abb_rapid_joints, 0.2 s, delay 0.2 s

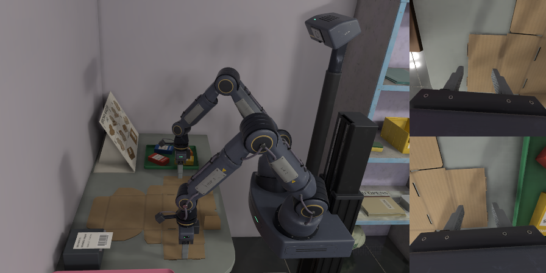R joints -14 44 -42 101 19 40 -32, 459 -305 34, 0 7 -100, -1 -100 -7, 56. L joints -8 41 -11 104 -15 36 11, 464 188 35, 0 -7 -100, -1 -100 7, 57. Torso joints 506. Base. Camera 552 1126 908, -12 -90 -43, -99 10 7
T_ROB_R: MoveAbsJ [-14.0,43.8,-41.6,101.0,19.2,39.7,-31.6], vmax, fine, tool0;
T_ROB_R: g_MoveTo 56.3;
T_ROB_L: MoveAbsJ [-8.1,41.1,-11.1,103.9,-14.8,36.5,11.2], vmax, fine, tool0;
T_ROB_L: g_MoveTo 57.0;
Set_torso [505.7];
Set_base [0.0,0.0,0.0];

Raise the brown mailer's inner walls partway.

T_ROB_R: MoveAbsJ [-12.7,45.7,-40.1,101.0,20.2,37.5,-31.9], vmax, fine, tool0;
T_ROB_L: MoveAbsJ [-8.0,43.2,-11.4,104.5,-15.0,33.7,11.7], vmax, fine, tool0;
Set_base [0.0,-0.1,0.0];
